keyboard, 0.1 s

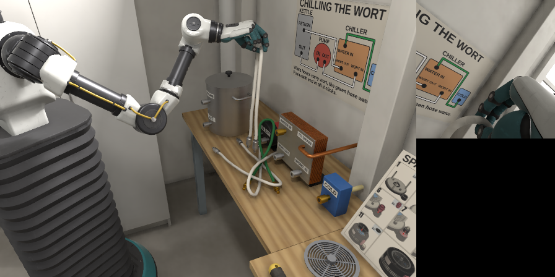R 155 244 954, 67 74 0, 74 -67 -8, 0, tips 16 42 123, 24 56 125, 6 56 125, -10 43 56, -22 42 51. Base. Camera 726, -3 51 86, 100 5 0

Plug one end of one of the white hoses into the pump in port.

-
